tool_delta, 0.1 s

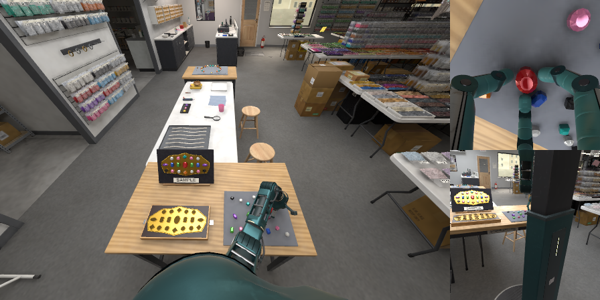R 260 815 353, 0 100 0, -98 0 -17, 38, tips 0 -26 152, 25 14 152, -24 14 152. Base. Head -19 45. Camera 833, 0 71 71, 100 0 0

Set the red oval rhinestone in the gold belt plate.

R500500480500500500502t500498500i499500500m499501500 B500500500
